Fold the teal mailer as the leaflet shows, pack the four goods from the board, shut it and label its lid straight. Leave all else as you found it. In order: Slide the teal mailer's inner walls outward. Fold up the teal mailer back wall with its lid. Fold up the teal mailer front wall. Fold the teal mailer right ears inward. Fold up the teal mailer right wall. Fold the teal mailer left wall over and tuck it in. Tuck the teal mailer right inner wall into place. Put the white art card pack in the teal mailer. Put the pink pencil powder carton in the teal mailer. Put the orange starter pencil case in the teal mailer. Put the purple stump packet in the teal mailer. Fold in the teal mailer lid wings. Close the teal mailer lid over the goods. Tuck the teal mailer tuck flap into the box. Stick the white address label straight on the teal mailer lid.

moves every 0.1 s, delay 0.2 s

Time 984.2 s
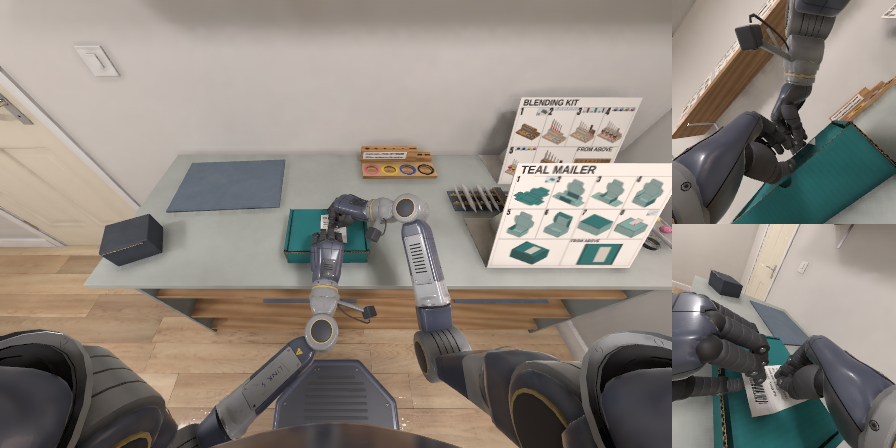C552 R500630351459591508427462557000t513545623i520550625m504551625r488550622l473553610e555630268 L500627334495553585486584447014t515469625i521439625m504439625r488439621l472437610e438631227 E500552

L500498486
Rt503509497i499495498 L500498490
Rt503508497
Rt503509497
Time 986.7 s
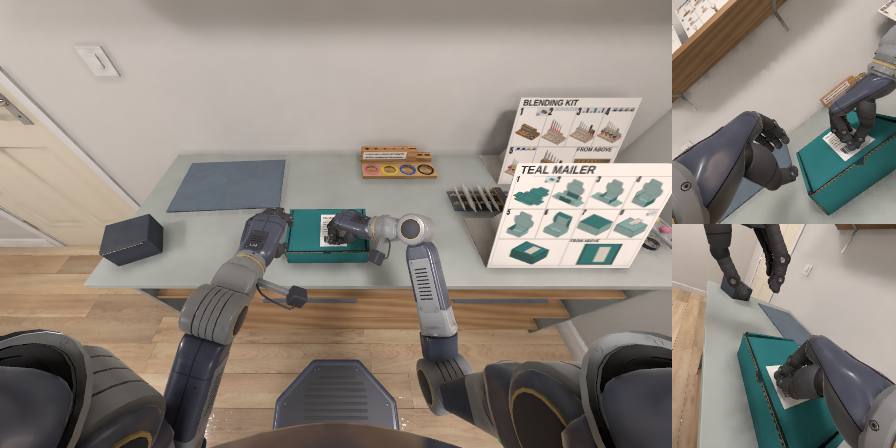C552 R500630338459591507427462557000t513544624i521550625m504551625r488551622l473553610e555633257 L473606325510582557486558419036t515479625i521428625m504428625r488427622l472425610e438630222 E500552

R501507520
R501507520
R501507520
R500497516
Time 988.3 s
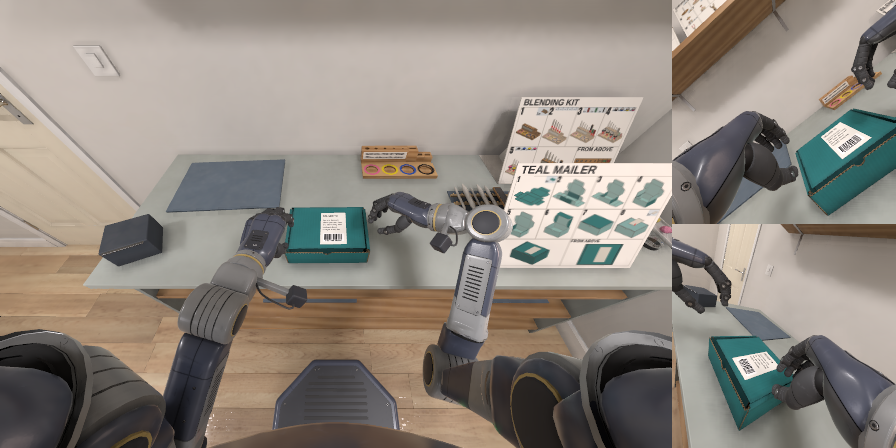C552 R531612336451586515446457572022t515528625i521565626m504566625r488566622l472568610e558632258 L473606325510582557486557419036t515479625i521428625m504428625r488427622l472425610e438630221 E500552

R513495494m500510500l500510499
hold
R500500500
hold
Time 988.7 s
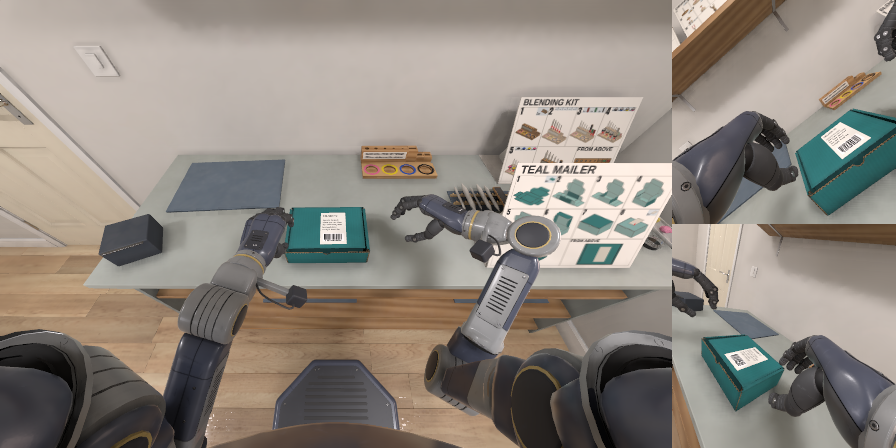C552 R543607332449584518454456577050t515514625i521579626m504579625r488580622l472582609e559632258 L473606325510582557486557419036t515479625i521428625m504428625r488427622l472425610e438630221 E500552

hold
hold
L500499497
hold
hold
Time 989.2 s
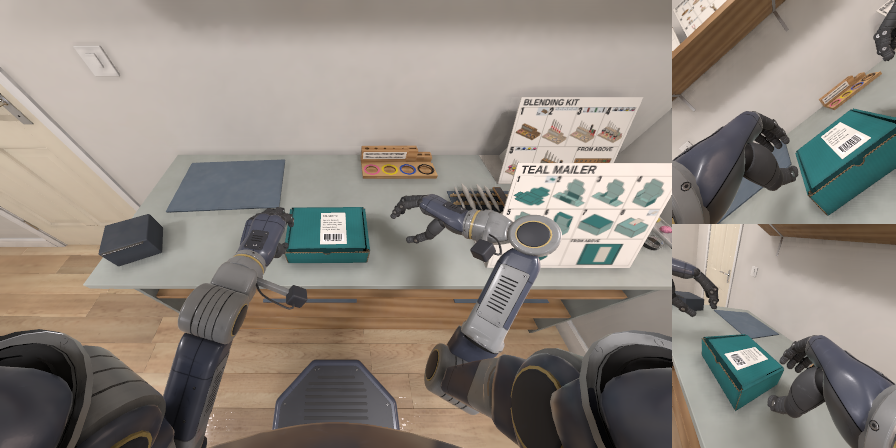C552 R543608332449584518454456577052t515513625i521580625m504580625r488580622l472582609e559632258 L473606325510582557486557419036t515479625i521428625m504428625r488427622l472425610e438630221 E500552

hold
hold
hold
hold
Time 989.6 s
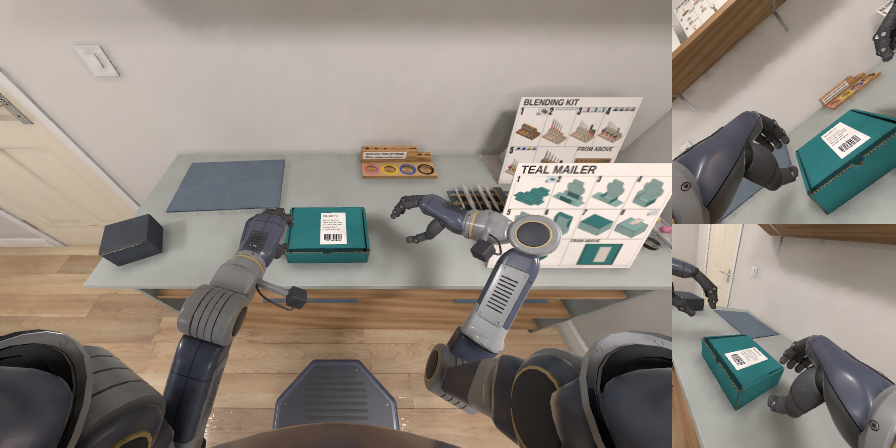C552 R543608332449584518454456577052t515513625i521580625m504580625r488580622l472582609e559632258 L473606324510582557486557419036t515479625i521428625m504428625r488427622l472425610e438630221 E500552

hold
hold
hold
hold
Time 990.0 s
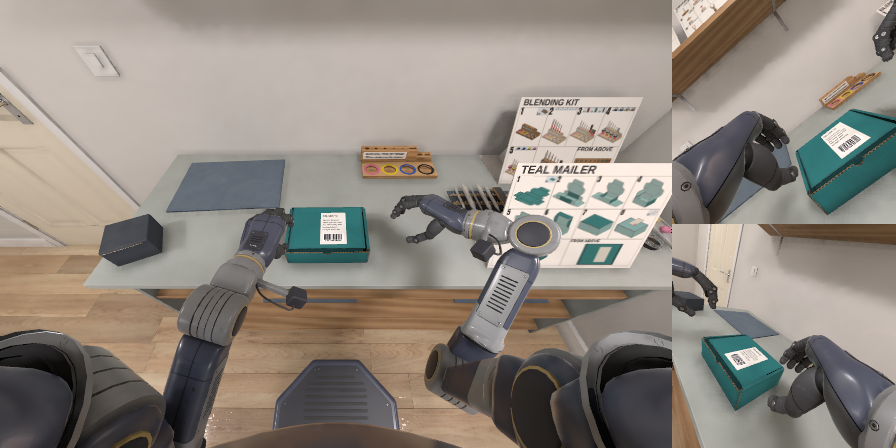C552 R543608332449584518454456577052t515513625i521580625m504580625r488580622l472582609e559632258 L473606324510582557486557419036t515479625i521428625m504428625r488427622l472425610e438630221 E500552

hold
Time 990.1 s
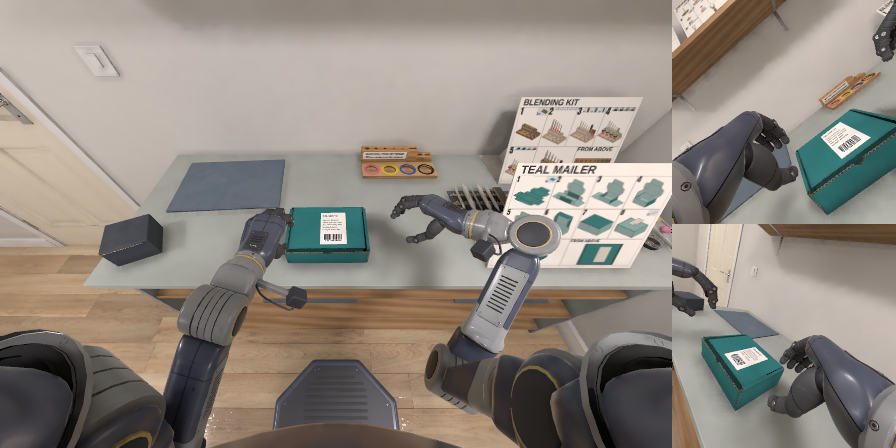C552 R543608332449584518454456577052t515513625i521580625m504580625r488580622l472582609e559632258 L473606324510582557486557419036t515479625i521428625m504428625r488427622l472425610e438630221 E500552

R500499499
done
